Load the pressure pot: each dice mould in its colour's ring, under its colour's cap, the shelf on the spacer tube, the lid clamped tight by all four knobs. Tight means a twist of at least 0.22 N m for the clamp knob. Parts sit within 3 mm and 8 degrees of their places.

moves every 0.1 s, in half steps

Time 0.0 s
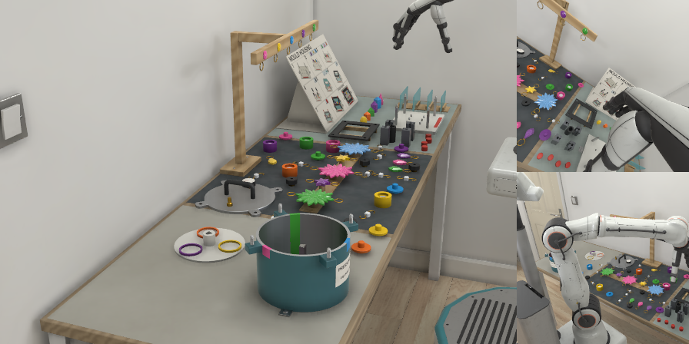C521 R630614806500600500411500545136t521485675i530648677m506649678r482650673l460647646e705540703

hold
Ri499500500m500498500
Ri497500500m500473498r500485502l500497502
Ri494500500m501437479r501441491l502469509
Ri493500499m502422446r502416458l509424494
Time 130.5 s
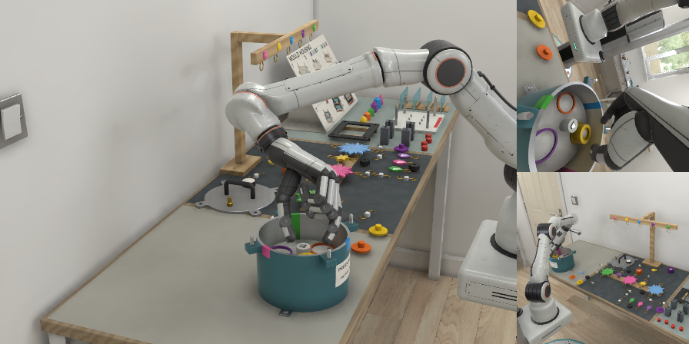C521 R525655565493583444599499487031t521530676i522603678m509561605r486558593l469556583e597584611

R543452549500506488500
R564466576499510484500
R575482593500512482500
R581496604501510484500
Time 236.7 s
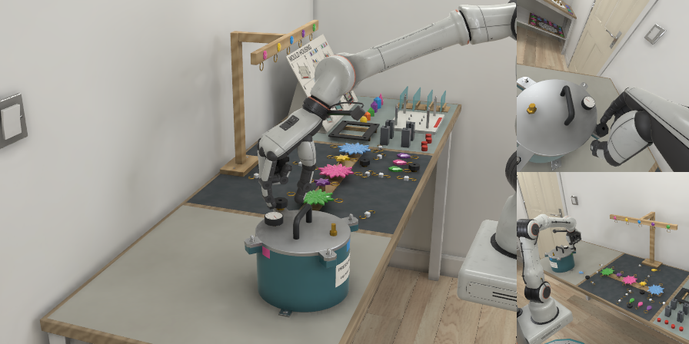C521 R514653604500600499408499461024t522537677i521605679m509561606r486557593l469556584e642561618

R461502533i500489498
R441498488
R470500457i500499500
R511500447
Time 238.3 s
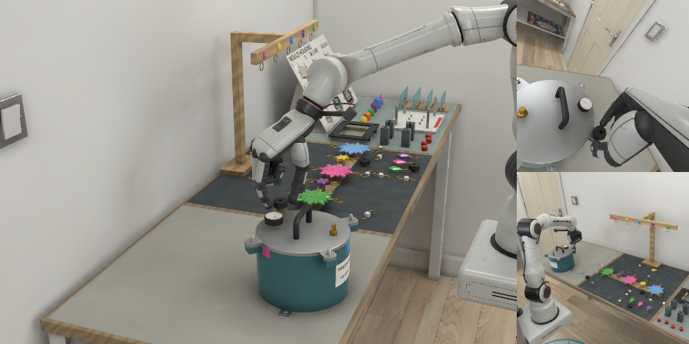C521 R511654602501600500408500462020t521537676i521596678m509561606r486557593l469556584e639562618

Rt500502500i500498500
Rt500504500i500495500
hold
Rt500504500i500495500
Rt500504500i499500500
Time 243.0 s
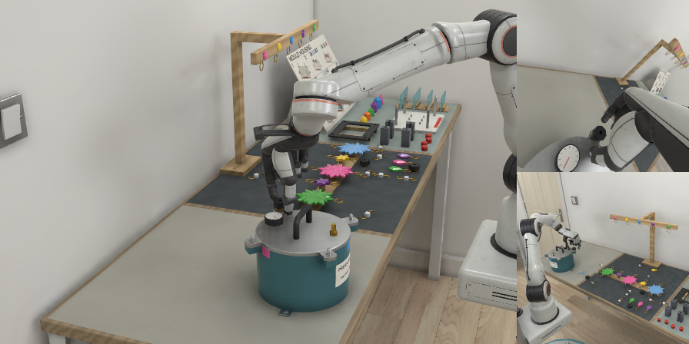C521 R511654602500600500464500593036t521527676i521607678m509561605r486558591l469556581e623568606

R504458501l501500502
R507448505499492496500
R513460515496478487500l500499502
R522480523496462481500
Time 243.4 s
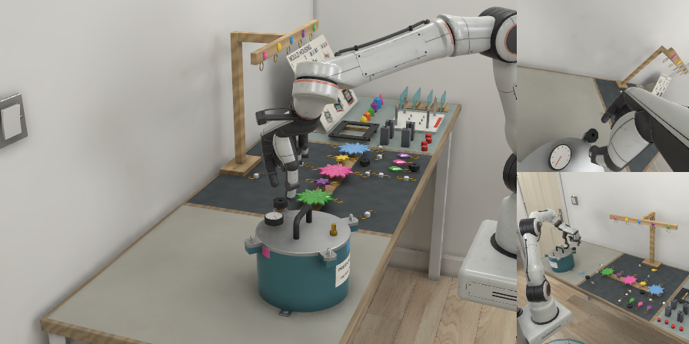C521 R513646603505600499457503590037t521527676i521607678m509561605r486558593l469556584e626566608

R529494528494448476500l501499501
R534504533493442474500r500500501
R536510536491438476500
R538514536490438480500
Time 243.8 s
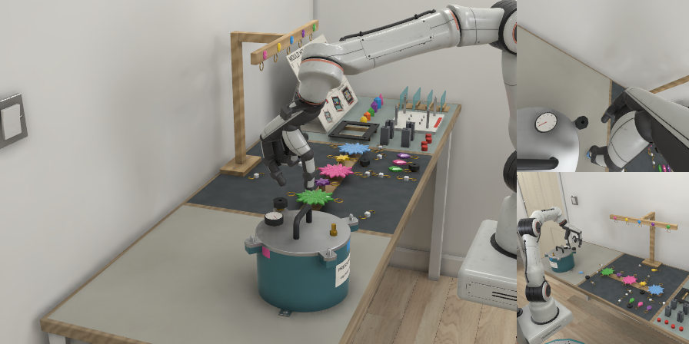C521 R520646610524597500426518564037t521527676i521607678m509561605r486557594l470555585e633564613

R541518539489438484500
R545520540488440487500
R545520540487442491500
R545520540488446498500
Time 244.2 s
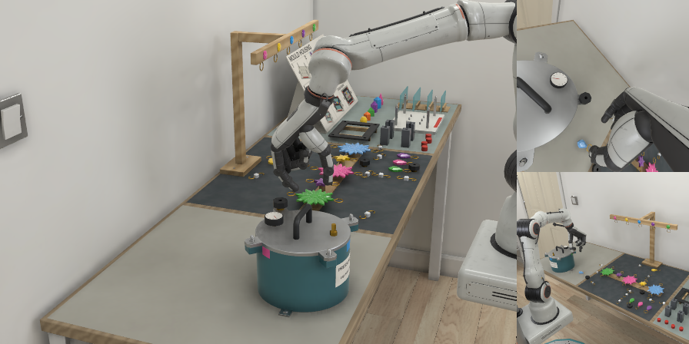C521 R529650617533594505409530528037t521527676i521607678m509561605r486557594l470555585e642562617

R545522540488448500500
R547522542487454502500
R545522542487458506500
R545522542488460510500
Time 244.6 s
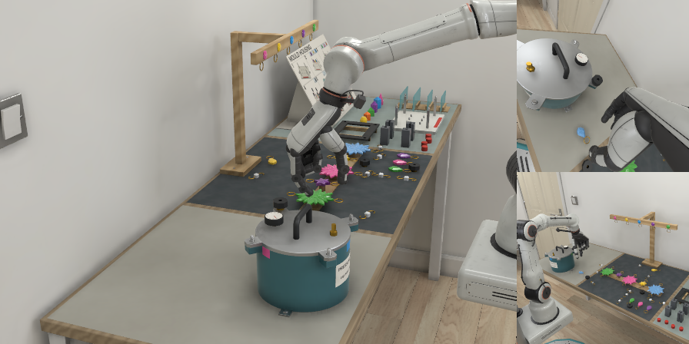C521 R539656627529595509406530485037t521527676i521607678m509561605r486557594l470555585e650560619

R545524542488464510500
R545526542487468512500
R543526541489472516500
R542530543490476518500
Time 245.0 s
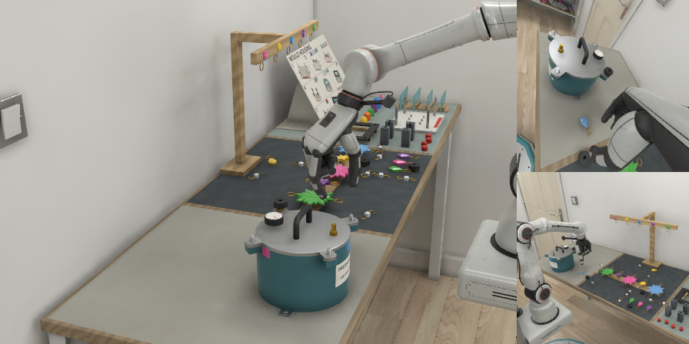C521 R547662636517598506410518460037t521527676i521607678m509561605r486557594l470555585e656560618

R542534543490478518500
R537540538493482517500
R534546533493486517500
R524552523496492511500
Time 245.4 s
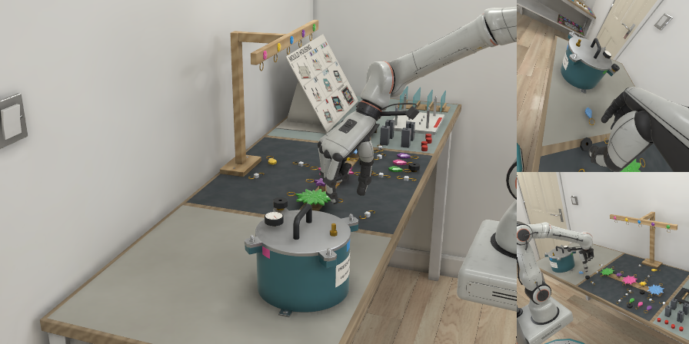C521 R554671644502600500415502447037t521527676i521607678m509561605r486557594l470555585e657560617

R510556510
R502546502
R500524500
hold
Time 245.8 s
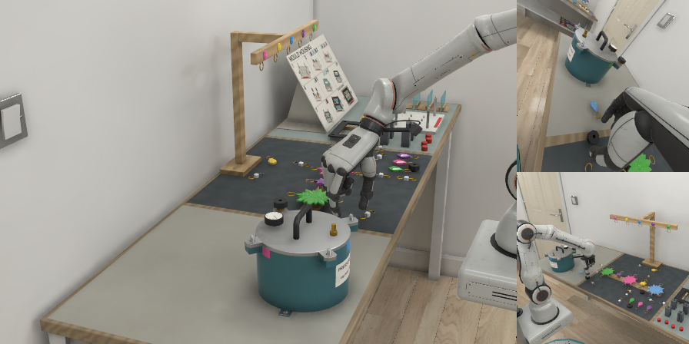C521 R555680645501600500416500446037t521527676i521607678m509561605r486557594l470555585e653560620

hold
R502498500
hold
R500500500
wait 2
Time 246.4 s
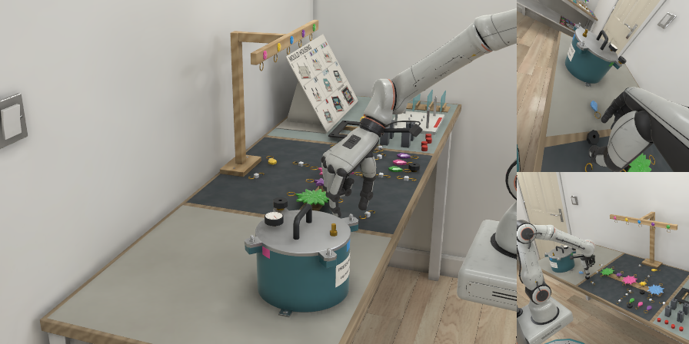C521 R555680645501600500416500446037t521527676i521607678m509561605r486557594l470555585e653560620

hold
R500518500500500502500t500506500i500496500
R500536500t500511500i500490500
R502538500t500512500i500489500
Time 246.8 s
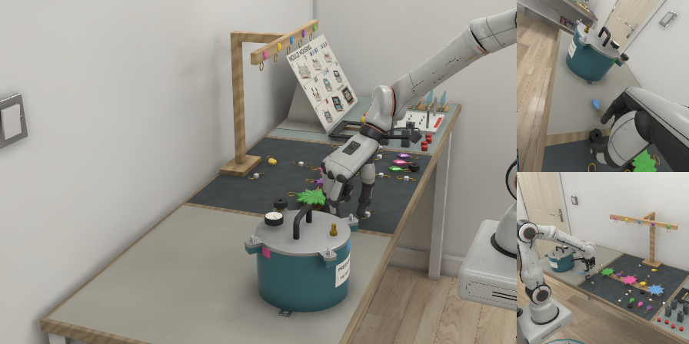C521 R555685645500600500416500446026t521534676i521602678m509561605r486557594l470555585e651561622

R502528500t500511500i500489500
R502514500t500510500i500489500
R500504500t500498500i500499500
Rt501503499i501496499m500500499r500500498l500500499
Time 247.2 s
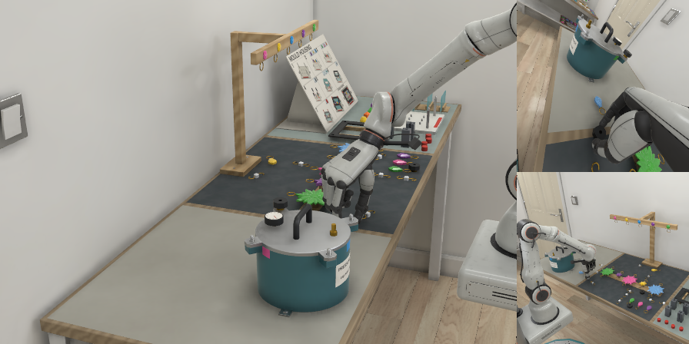C521 R555688645500600500416500446016t521540677i522594678m509561605r486557594l470555585e649561623

Rt501510497i501490497m500500496r500500496l500500497
Rt502520495i502482495m500499495r500500496l501500496
Rm500500495r500500496l501501496
Rt501516496m500500495r500500496l501501496
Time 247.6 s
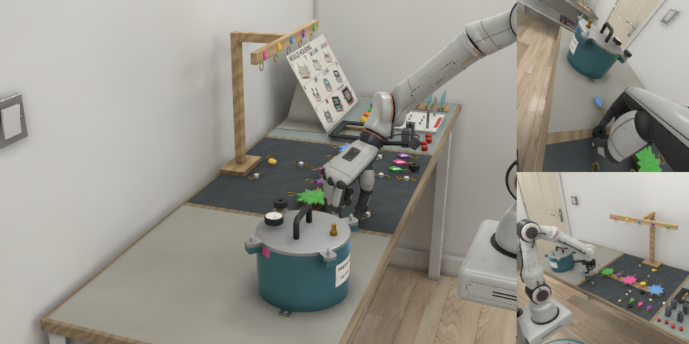C521 R555688645500600500416500446011t522544676i522591677m509561601r486557590l470556581e649561623

Rm500500495r500500496l501501496
Rm500500496r500501496
Rm500500496r500501496l500501497
R502494500m500500496r500501496l500501497
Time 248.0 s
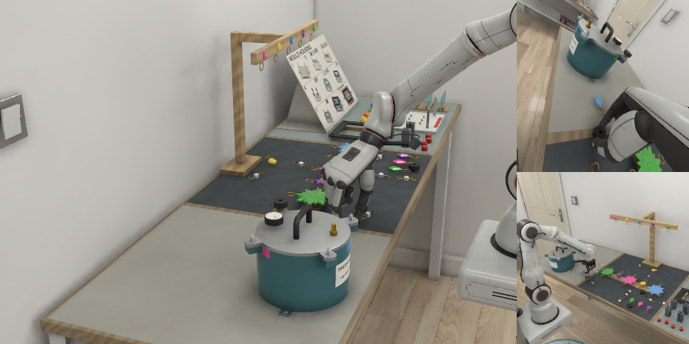C521 R555688645500600500416500446012t522543676i522591677m509562594r486558584l470557576e649561623

R502472500
R501444496498498500500m500501496r499501497l500501497
R496430481500488500500
R490430459500474500500
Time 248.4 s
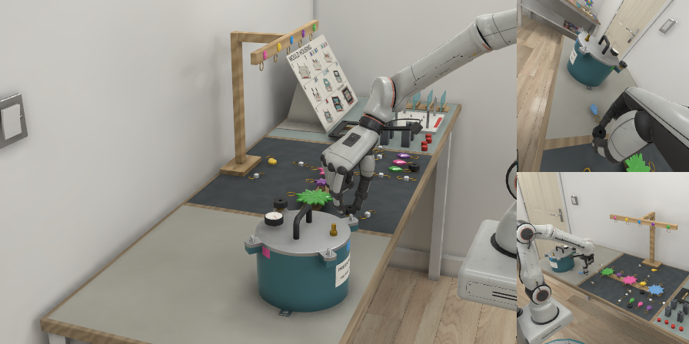C521 R554676642499600500419499441012t522543676i522591677m509562590r486559581l469558573e654560620

R481428431500458498500m500502499r500502498l500501499
R474428407500444498500
R470432392498436500500
R472434386498434500500
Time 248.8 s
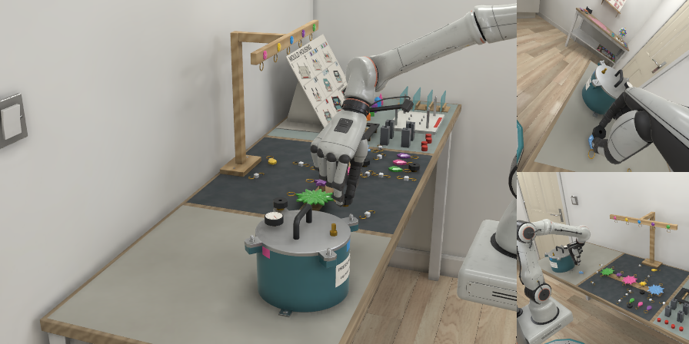C521 R549661622499600501451500413013t522543676i522591677m509564589r486560579l469559572e653560619

R472438386498434498500
R472442384496434497500
R474448387496436497500
R474452385496436499500
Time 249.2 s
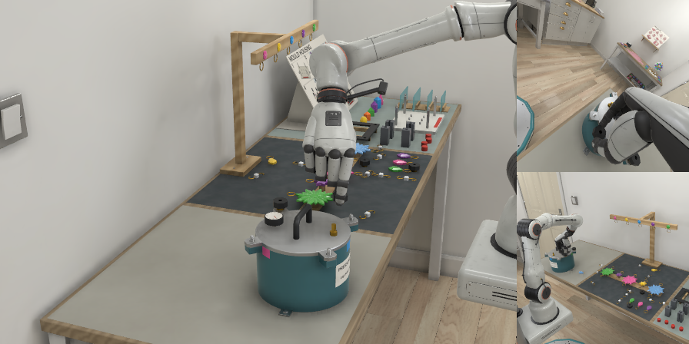C521 R543649597499600502497502400013t522543676i522591677m509564589r486560579l469559572e641562620

R478460385496438499500
R480464388496440497500
R480470388496444497500t500516496i503484496r499501500
R478474385496446497500
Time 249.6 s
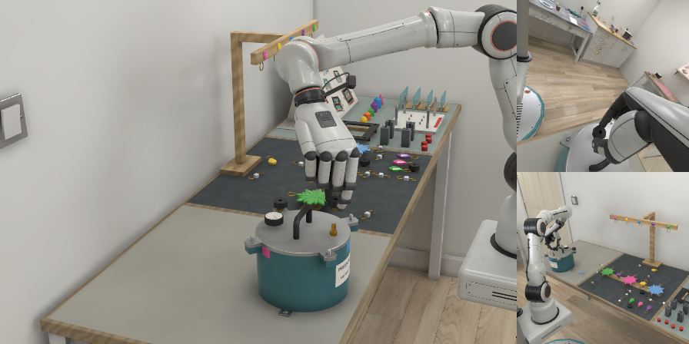C521 R538641573500600501540501409013t522544676i522591677m509564589r486561579l469559572e624566615

R480482388498452500500
R481492392498456500500
R486506416498466500500
R490522437498478500500
